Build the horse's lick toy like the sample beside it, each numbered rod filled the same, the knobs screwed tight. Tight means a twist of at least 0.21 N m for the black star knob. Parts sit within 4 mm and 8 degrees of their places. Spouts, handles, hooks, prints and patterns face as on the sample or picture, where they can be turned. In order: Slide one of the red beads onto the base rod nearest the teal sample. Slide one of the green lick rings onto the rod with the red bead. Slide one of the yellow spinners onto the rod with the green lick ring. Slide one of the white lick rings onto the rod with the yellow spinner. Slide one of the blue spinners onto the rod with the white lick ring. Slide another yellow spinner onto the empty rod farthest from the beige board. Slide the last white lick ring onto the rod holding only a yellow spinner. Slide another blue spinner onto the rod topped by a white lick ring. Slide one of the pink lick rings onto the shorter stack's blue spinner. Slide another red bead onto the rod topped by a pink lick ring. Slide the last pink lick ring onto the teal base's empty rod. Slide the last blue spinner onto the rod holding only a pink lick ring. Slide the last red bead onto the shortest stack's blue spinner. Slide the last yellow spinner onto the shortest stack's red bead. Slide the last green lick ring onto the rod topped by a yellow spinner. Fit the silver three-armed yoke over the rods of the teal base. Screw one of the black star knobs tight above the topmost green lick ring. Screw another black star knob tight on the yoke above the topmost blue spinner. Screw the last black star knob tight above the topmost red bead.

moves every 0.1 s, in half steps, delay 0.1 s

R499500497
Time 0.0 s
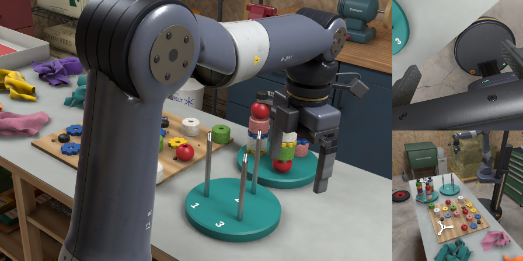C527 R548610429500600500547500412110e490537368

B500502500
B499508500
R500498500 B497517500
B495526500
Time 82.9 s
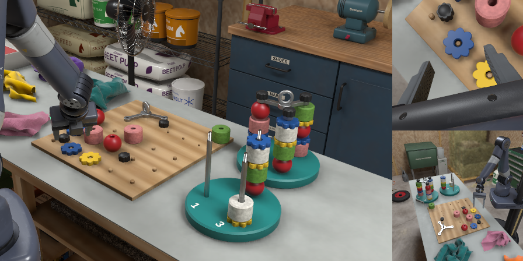C527 R425660549478580556593500537070e415540479

R489538526
R485548535
R486550533
R488544528
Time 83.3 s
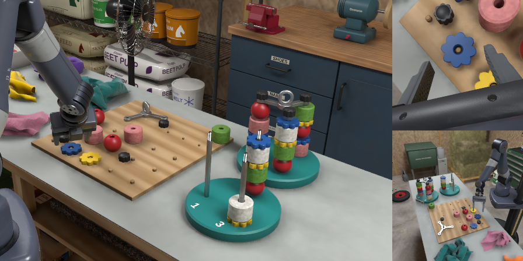C527 R423667554477580555593500538070e419544488

R491530520
R495516513
R497506503
hold
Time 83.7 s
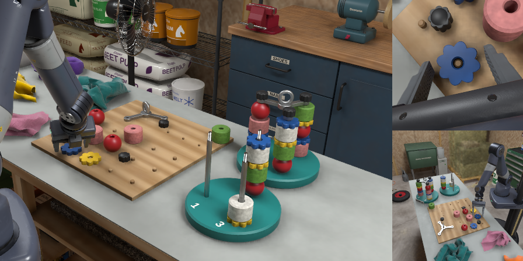C527 R421675560477580555593500538070e420549497

hold
R501498498500500500460
R501500498500500500460
R501500498500500500460
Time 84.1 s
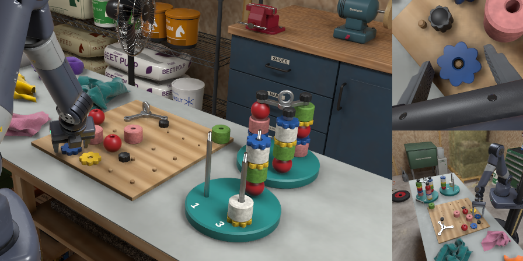C527 R421675560477580555593500538068e420549497

R501498498500500500460
R501498498500500500490
R499498497500500500490
R499498497500500500490
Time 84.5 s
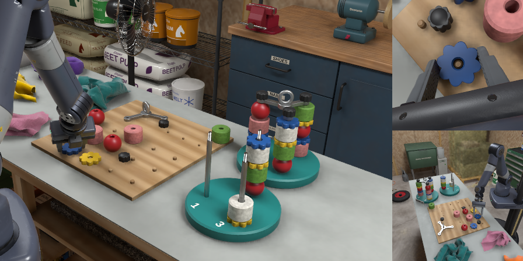C527 R421675560477580555593500538053e420550497

hold
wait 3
R501482498
R503462497
R514434488501502498500
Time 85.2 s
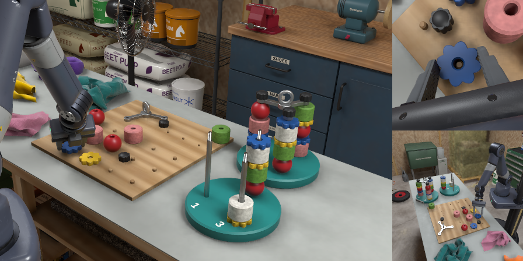C527 R421673560477580555593500538053e420549496

R526418479500504500500
R548422464500506500500
R568436453500508500500
R575452445500510500500
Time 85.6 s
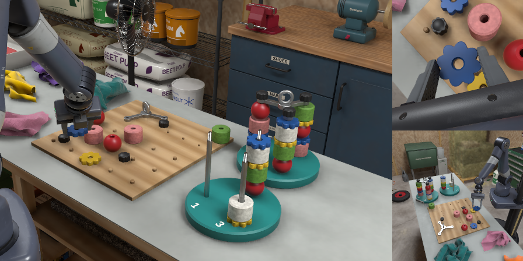C527 R429657554480580556594500534053e416541481

R578458444500510500500
R580460445500510500500
R581460443500510500500
R581460441500510500500
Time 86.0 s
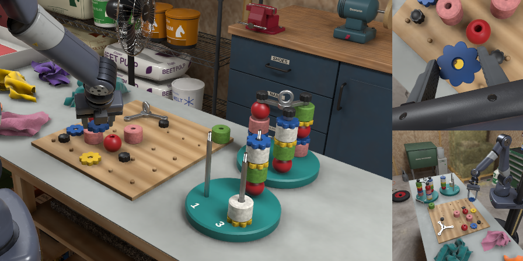C527 R446647542484580557596500527053e415537469

R582460444500510500500
R582460444500510500500
R582460444501510498500
R581460443501510498500
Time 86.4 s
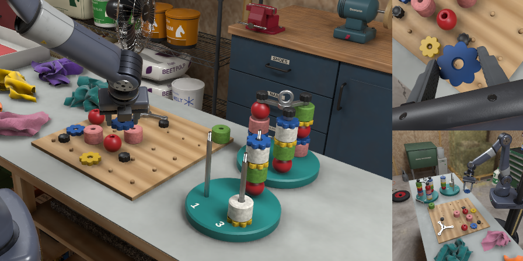C527 R464638530488580559598500520053e416536463

R580460445500510500500
R582462444500510500500
R581464443500510500500
R581468441500510500500
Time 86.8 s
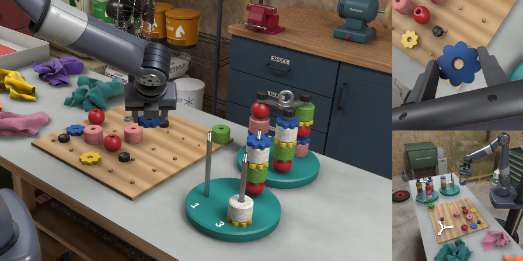C527 R482630518492580560599500512053e419537459

R583474442500512500500
R586478441500512500500
R585484438498510499500
R585490438498510499500
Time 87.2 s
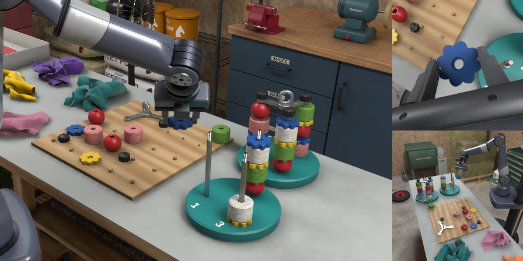C527 R503624503497580560600501504053e429540456

R587494439501512498500
R587498439501512498500
R585500438500512500500
R579502442500510500500
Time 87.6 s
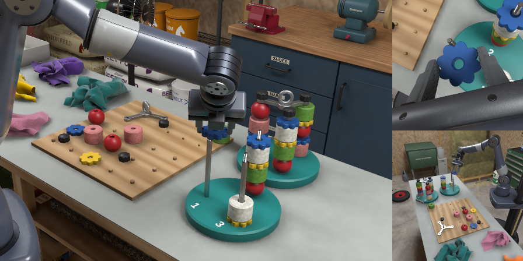C527 R520624491502580560600500496053e438543453

R569502451501508498500
R550500465501506498500
R528500479500504500500
R511500489
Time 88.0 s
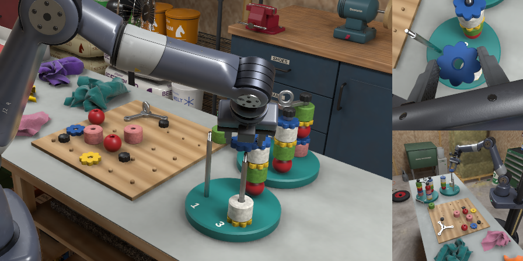C527 R533624482505580560600500491053e449550450

hold
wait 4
R497498501
hold
R497498501
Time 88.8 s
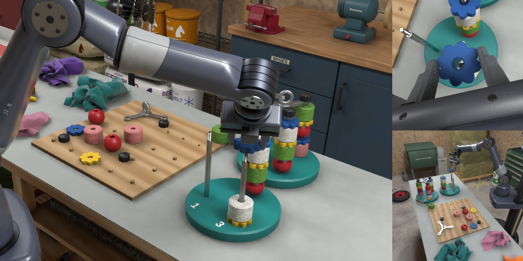C527 R534624482505580560600501490053e450550449

hold
hold
R496510498500502500500
R497524497
R497532497
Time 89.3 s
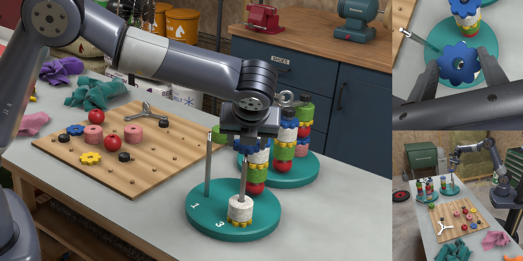C527 R534626482506580560599501489053e450550449

R498536499
R498542499
R498550499
R498566499
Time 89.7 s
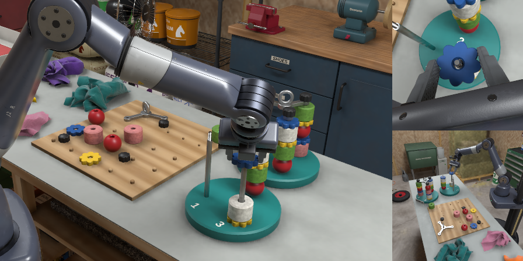C527 R534635481506580560599501489053e453552449

R498580499
R498582499
R498574499
R498552499
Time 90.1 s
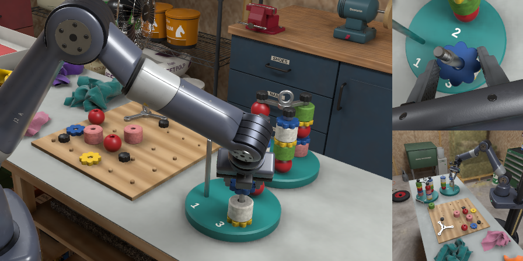C527 R534652481506580560599501490053e459557449

R498530499499500497518
hold
R498502499500500500500
hold
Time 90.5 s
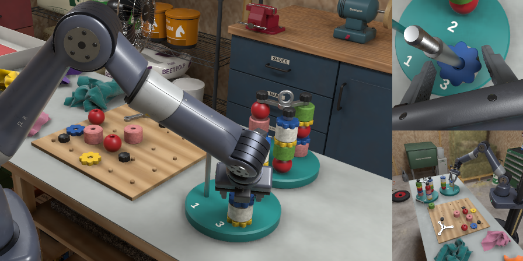C527 R534658481506580560599500489069e462560449

hold
hold
R497482488
R496462474
R494434463
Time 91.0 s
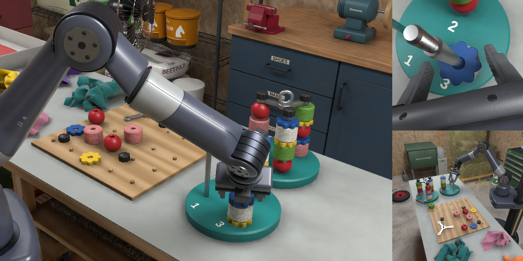C527 R534657480506580560599500490071e461559448

R494412458
R494396469
R493390486
R483396515
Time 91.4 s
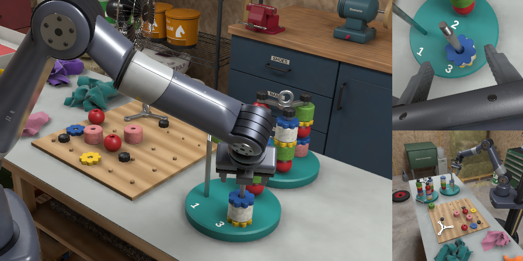C527 R533639473506580560599500489071e454553445

R470408540500498500500
R456432564500496500500
R444456581500494500500
R437478588500494500500
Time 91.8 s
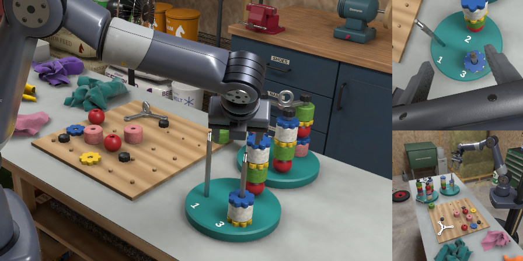C527 R527620480506580560600500491071e443546449

R433492591502494501500
R433504591502494501500
R437512588500494500500
R437520588500494500500
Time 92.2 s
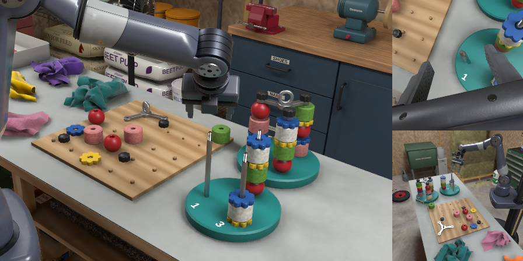C527 R513617500503580560600500495071e432541455

R437530588500494500500
R441538584500494500500
R442544582
R442550580502496501500
